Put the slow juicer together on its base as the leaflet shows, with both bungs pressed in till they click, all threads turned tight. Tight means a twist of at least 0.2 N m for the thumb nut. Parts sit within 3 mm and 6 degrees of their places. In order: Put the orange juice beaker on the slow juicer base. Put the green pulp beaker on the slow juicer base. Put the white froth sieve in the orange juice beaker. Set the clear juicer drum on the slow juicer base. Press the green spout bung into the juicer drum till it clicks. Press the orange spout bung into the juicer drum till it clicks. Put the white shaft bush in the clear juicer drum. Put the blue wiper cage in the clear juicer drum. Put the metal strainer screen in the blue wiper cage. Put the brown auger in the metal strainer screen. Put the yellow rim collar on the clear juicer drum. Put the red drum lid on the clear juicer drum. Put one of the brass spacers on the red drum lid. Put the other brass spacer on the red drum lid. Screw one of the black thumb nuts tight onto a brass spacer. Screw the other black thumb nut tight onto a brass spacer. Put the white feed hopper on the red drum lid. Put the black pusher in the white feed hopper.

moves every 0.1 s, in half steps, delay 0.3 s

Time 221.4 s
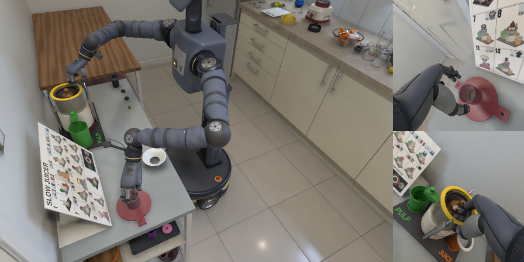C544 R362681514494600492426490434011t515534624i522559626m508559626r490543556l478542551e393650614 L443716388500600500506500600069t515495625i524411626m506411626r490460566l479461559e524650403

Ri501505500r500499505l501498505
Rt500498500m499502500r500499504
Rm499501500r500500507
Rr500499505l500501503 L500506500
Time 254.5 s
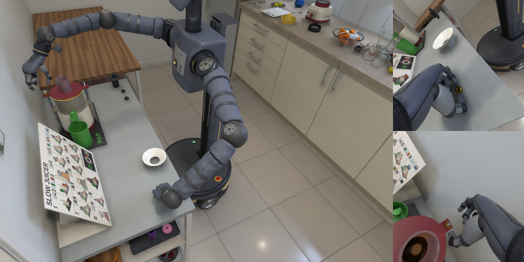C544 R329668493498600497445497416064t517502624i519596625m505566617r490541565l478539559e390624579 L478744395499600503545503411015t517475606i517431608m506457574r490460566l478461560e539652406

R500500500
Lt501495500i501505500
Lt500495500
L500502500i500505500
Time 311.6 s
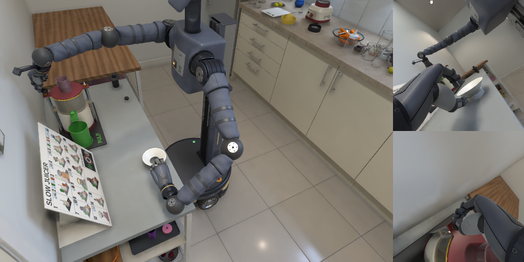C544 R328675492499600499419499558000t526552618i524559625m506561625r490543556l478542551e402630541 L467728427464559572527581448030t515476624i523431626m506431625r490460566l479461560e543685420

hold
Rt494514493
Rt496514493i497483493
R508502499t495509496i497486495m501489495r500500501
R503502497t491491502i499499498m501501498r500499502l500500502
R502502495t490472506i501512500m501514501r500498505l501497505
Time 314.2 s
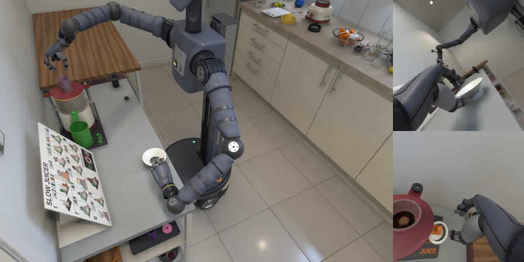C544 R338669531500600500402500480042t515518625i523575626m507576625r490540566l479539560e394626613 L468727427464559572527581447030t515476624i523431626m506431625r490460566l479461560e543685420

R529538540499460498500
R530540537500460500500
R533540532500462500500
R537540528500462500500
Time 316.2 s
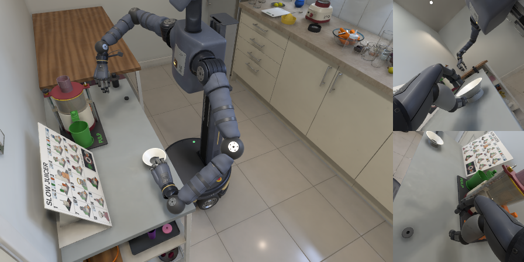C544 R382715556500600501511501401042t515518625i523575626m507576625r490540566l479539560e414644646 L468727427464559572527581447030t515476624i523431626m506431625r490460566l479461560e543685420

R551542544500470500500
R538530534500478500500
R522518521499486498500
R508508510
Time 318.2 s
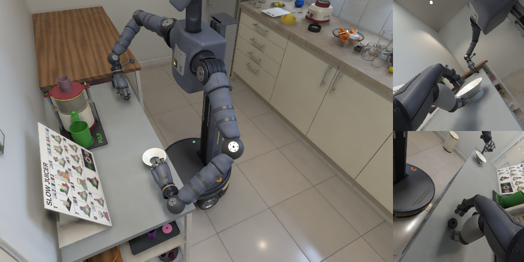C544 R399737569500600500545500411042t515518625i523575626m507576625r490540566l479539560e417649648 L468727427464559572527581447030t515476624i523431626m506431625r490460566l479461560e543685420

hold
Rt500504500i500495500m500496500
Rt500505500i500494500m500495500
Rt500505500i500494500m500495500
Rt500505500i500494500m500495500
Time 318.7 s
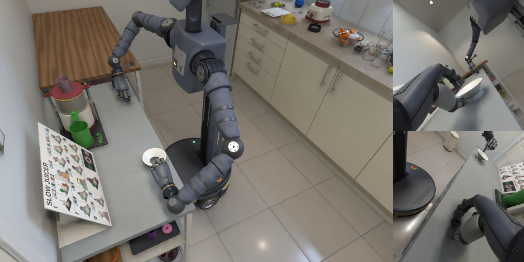C544 R399739569499600500545500411042t515518625i523575626m507576625r490540566l479539560e417649648 L468727427464559572527581447030t515476624i523431626m506431625r490460566l479461560e543685420

Rt500505500i500494500m500495500
Rt500505500i500494500m500495500
Rt500505500i500494500m500495500
Rt500503500i500493500m500495500
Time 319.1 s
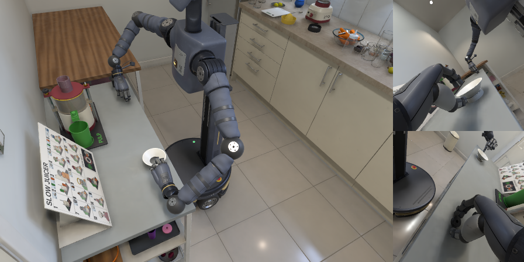C544 R399739569499600500545500411029t515524625i523567626m506569625r490540566l479539560e417649648 L468727427464559572527581447030t515476624i523431626m506431625r490460566l479461560e543685420

Rt500500499i500499499m500495500
Rt500500499m500497500
Rt501510498i499494498m500498499r500500499l500500499
Rt501517496i499491498m500497498r500500497l500500497
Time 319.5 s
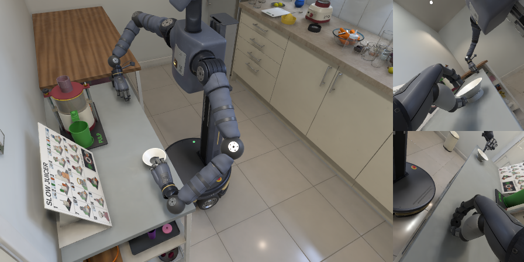C544 R399739569499600500545500411021t515527625i524562627m506564626r490540566l479539560e417649648 L468727427464559572527581447030t515476624i523431626m506431625r490460566l479461560e543685420

R500498500t501514497i499492498l501500497
R500486500t501514497i499492498m499495498r500500497
R500472500i498491498r500500497l501501497
R499454498500498500500
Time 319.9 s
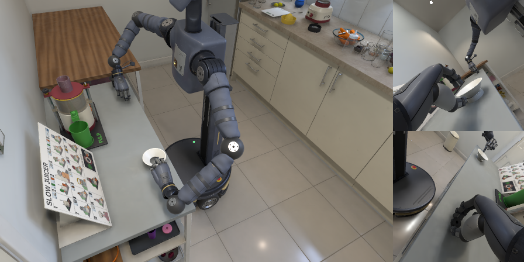C544 R399739569499600500545500411019t515528624i524561626m507563625r490540564l479539558e417649648 L468727427464559572527581447030t515476624i523431626m506431625r490460566l479461560e543685420

R498438494500494500500i498491497r500500497
R492422486499488498500r500501497l500500498e499480503
R485410478501482497500e485480491
R477408466501478497500t503516496i499490497m500494498r500501497l500500498
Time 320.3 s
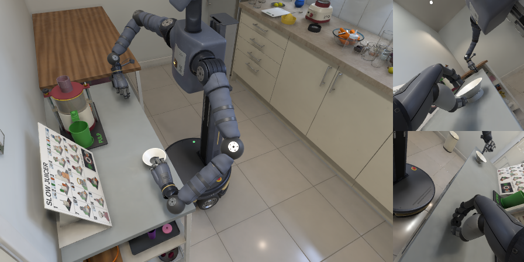C544 R399731569499600500546500411019t514528625i524561626m506563625r490540561l479540555e419646650 L468727427464559572527581447030t515476624i523431626m506431625r490460566l479461560e543685420

R471412456499476498500t503518495m500493497l500501498
R466416449499474498500t503519494i498489496r500501498
R464420444500472500500
R465424441500472500500t502513496i498491497m500495498r500501499l500501499e442482433
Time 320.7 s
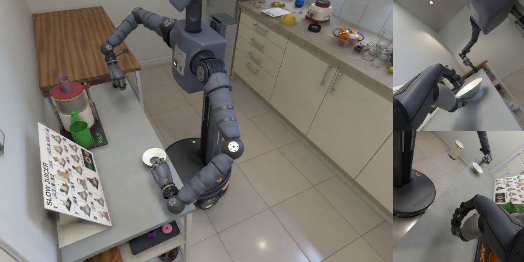C544 R395712563500600500558500419019t514529625i524561626m506563625r490541558l479540553e414643646 L468727427464559572527581447030t515476624i523431626m506431625r490460566l479461560e543685420

R467424440499472498500r499501499e444476428
R470422439499472498500e448478422
R474422437500472500500m500496498r500502499e453474418 Le500500500
R471430434500472500500e456474408
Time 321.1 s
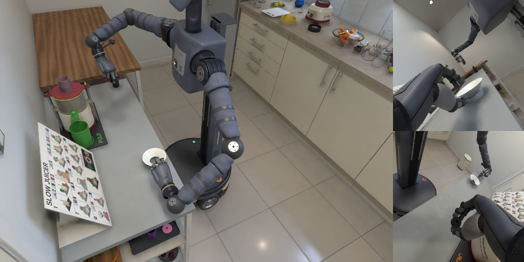C544 R388694551501600500574499433018t515529624i524561626m506562625r490542556l478541551e402639631 L468727427464559572527581447030t515476624i523431626m506431625r490460566l479461560e543685420

R466438428499472498500e460474398
R461446421499474498500e468476390
R458454420500478500500t502514496i498490496m500495498e477476386
R457458422498480501500t502515496
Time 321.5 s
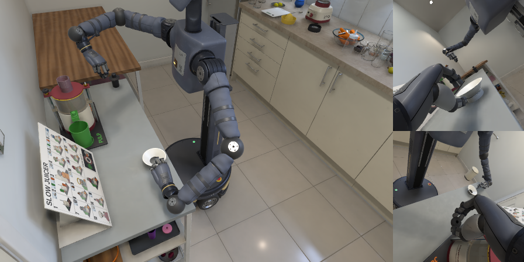C544 R381678536502600499587498450018t515529624i525561626m506563625r490543555l478542551e392634611 L468727427464559572527581447030t515476624i523431626m506431625r490460566l479461560e542685420

R460460430498484501500t503517495i497489496m500494498
R470468449501490502500t503519495i497488497m500493498
R481478469501496502500
R490490487i498488496
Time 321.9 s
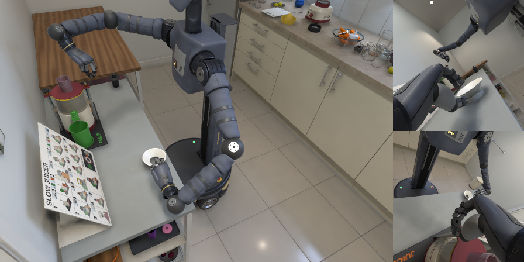C544 R373668519503600499594497466018t515529624i525561625m506562625r490543555l478542551e389629586 L468727427464559572527581447030t515476624i523431626m506431625r490460566l479461560e543685420

Ri498487495
R498500501t502513497i498490496m500496498
hold
hold
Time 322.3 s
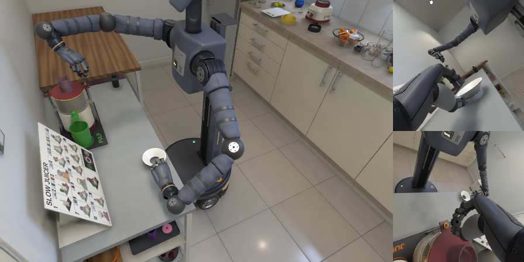C544 R369664513503600499595497469018t515529625i524561626m506562625r490543555l478542551e389628578 L468727427464559572527581447030t515476624i523431626m506431625r490460566l479461560e543685420

Rt502514496
R501504502
R502508504498500501500
R501510502
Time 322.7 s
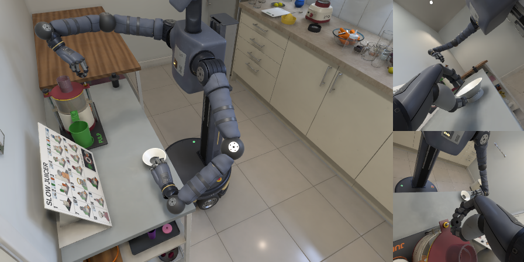C544 R369664513503600499595497469019t515528625i524560626m506562625r490543555l478542551e389628578 L468727427464559572527581447030t515476624i523431626m506431625r490460566l479461560e543685420

R501510502
R501510502
R501510502497500499500
R501510502
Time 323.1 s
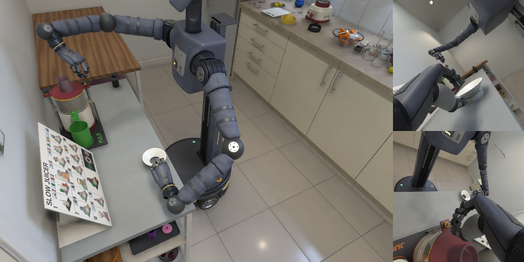C544 R369665513502600498595497469018t515528625i524561626m506562625r490543555l478542551e389629579 L468727427464559572527581447030t515476624i523431626m506431625r490460566l479461560e543685420

R500510500
R500508500
R500508500
R500508500
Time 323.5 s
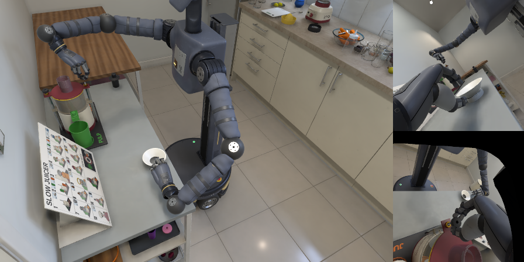C544 R369668513503600497595497469018t515528625i524561626m506562625r490543555l478542551e389630580 L468727427464559572527581447030t515476624i523431626m506431625r490460566l479461560e543685420

R500510500
R500510500
R501506502
R500504500
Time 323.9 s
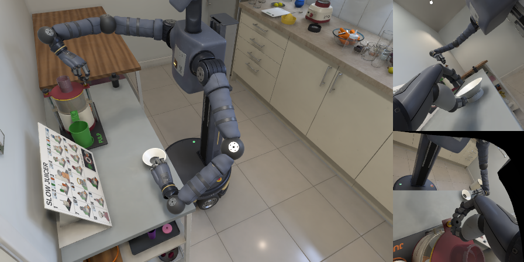C544 R369669513503600497595497469018t515528625i524561626m506562625r490543555l478542551e389631581 L468727427464559572527581447030t515476624i523431626m506431625r490460566l479461560e543685420

hold
hold
R502500499
R503500501
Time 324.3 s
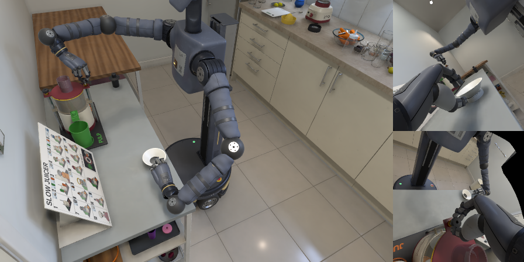C544 R369671513503600497595497469018t515528625i524561626m506562625r490543555l478542551e389632581 L468727427464559572527581447030t515476624i523431626m506431625r490460566l479461560e543685420

R502500504
hold
R496500502m501497499
Re502490499
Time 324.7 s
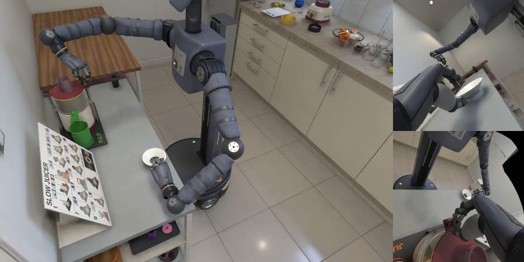C544 R369671513503600497595497469018t515528625i524561626m506562625r490543555l478542551e388632581 L468727427464559572527581447030t515476624i523431626m506431625r490460566l479461560e543685420

R499502498
R501500497
R504500498
R503502501
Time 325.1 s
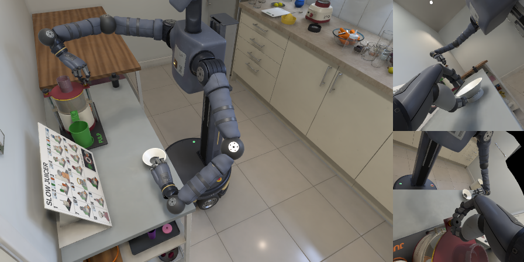C544 R369671513503600497595497469019t515528625i524561626m507563625r490543555l478542551e389631581 L468727427464559572527581447030t515476624i523431626m506431625r490460566l479461560e543685420

hold
R499502503
R497502503t503515496i498489496
R498504501t503516496m500496498
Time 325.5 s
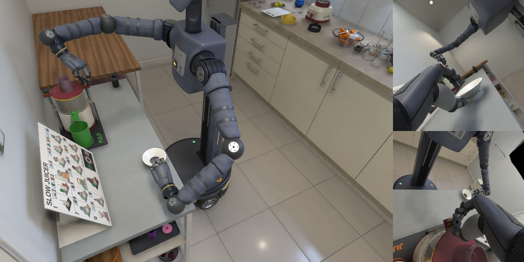C544 R369671513503600497595497469019t515528625i524561626m507563625r490543555l478542551e389631581 L468727427464559572527581447030t515476624i523431626m506431625r490460566l479461560e543685420

Rt503517495i497488496m500495498
R500506500t503519495i497487496m500494498
R500508500
R500500500
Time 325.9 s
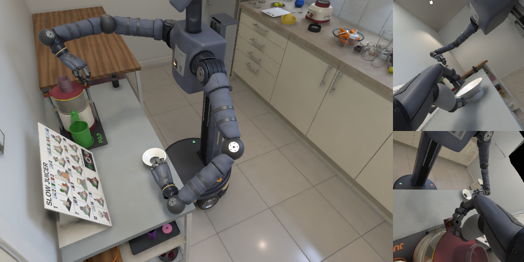C544 R369671513503600497595497469018t515528625i524560626m507562625r490543555l478542551e389631581 L468727427464559572527581447030t515476624i523431626m506431625r490460566l479461560e543685420

hold
hold
hold
hold
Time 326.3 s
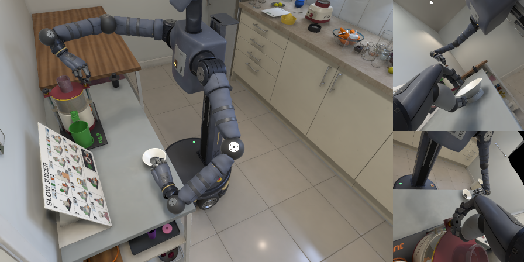C544 R369671513503600497595497469018t515528625i524560626m507562625r490543555l478542551e389631581 L468727427464559572527581447030t515476624i523431626m506431625r490460566l479461560e543685420

hold
hold
R500498500
R500494500
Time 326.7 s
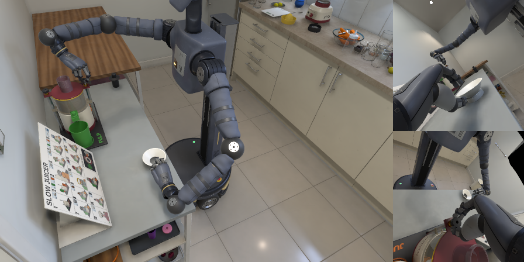C544 R369671513503600497595497469018t515528625i524560626m507562625r490543555l478542551e389631581 L468727427464559572527581447030t515476624i523431626m506431625r490460566l479461560e543685420

R501494497
R500496496
R501500497
R502504499
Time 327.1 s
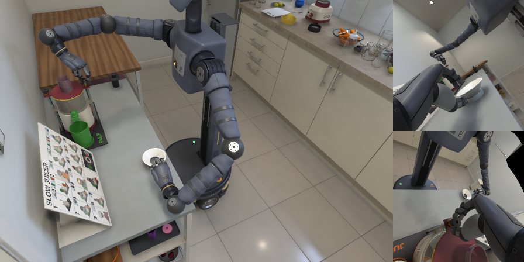C544 R369671513503600497595497469018t515528625i524561626m507563625r490543555l478542551e389631581 L468727427464559572527581447030t515476624i523431626m506431625r490460566l479461560e543685420

R500504500
R497502499
hold
R502500499
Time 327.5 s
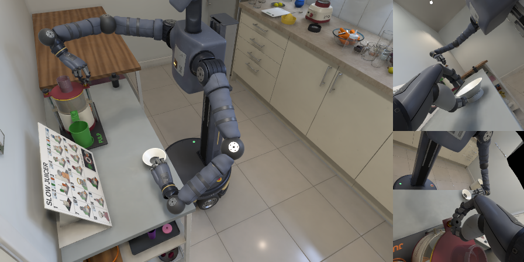C544 R369671513503600497595497469018t515528625i524561626m507563625r490543555l478542551e389631581 L468727427464559572527581447030t515476624i523431626m506431625r490460566l479461560e543685420

R504500500
R503502503
R500502504
R497502503
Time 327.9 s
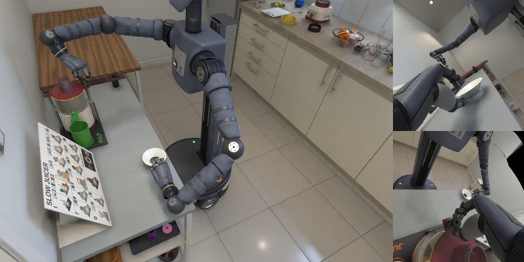C544 R370671513503600497595497469018t515528625i524561626m507563625r490543555l478542551e389631580 L468727427464559572527581447030t515476624i523431626m506431625r490460566l479461560e543685420

R496502500
hold
R501502497t504518494i498486494m499495498
hold
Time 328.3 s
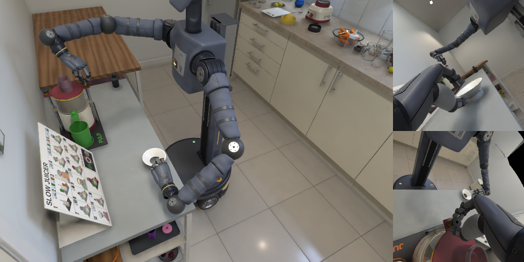C544 R369671513503600497595497469018t515528625i524561626m507563625r490543555l478542551e389631581 L468727427464559572527581447030t515476624i523431626m506431625r490460566l479461560e543685420

R502504499
R503504501
R502502504
R497502503
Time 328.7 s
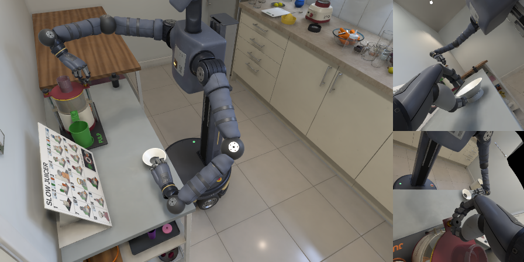C544 R369671513503600497595497469018t515528624i525559625m506562625r490543555l478542551e389632580 L468727427464559572527581447030t515476624i523431626m506431625r490460566l479461560e543685420

R496504502
R499506498
hold
R500508500
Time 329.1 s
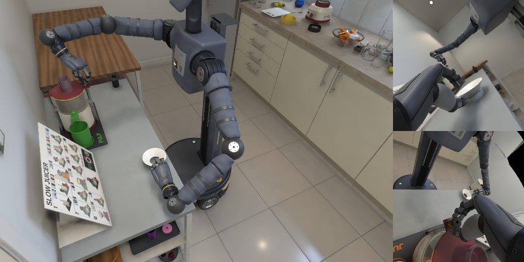C544 R369671513503600497595497469018t515528624i525560625m506562625r490543555l478542551e389632581 L468727427464559572527581447030t515476624i523431626m506431625r490460566l479461560e543685420

R500510500
R500500500
hold
hold
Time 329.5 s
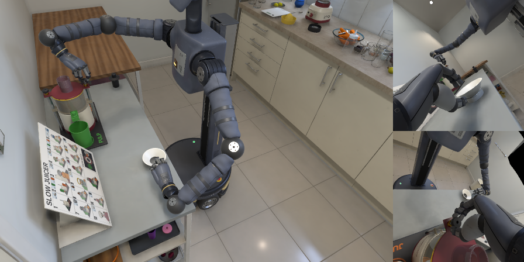C544 R369672513502600497595497469018t515528624i525559625m506562625r490543555l478542551e389632581 L468727427464559572527581447030t515476624i523431626m506431625r490460566l479461560e543685420

hold
hold
hold
hold
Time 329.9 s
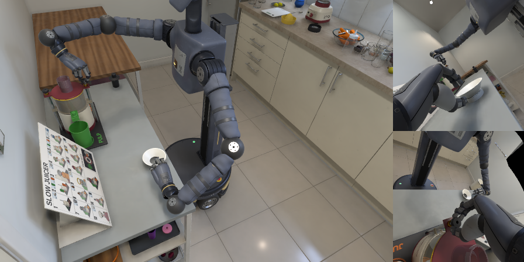C544 R369671513503600497595497469018t515528624i525559625m506562625r490543555l478542551e389632581 L468727427464559572527581447030t515476624i523431626m506431625r490460566l479461560e543685420

R500498500498500501500
R500494500
R497492503
R496494506
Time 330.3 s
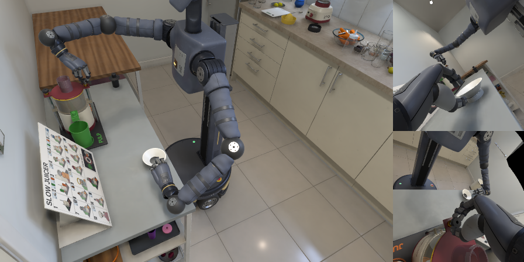C544 R369671513502600497595497469018t515528624i525559625m506562625r490543555l478542551e389632581 L468727427464559572527581447030t515476624i523431626m506431625r490460566l479461560e543685420

R498500505
R499504503500498500500
hold
R499502498
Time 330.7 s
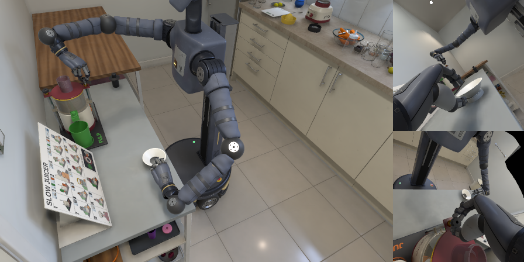C544 R369670514502600496595497469018t515528624i525559625m506562625r490543555l478542551e389632581 L468727427464559572527581447030t515476624i523431626m506431625r490460566l479461560e543685420

hold
R502502499
R503502501
R502500504
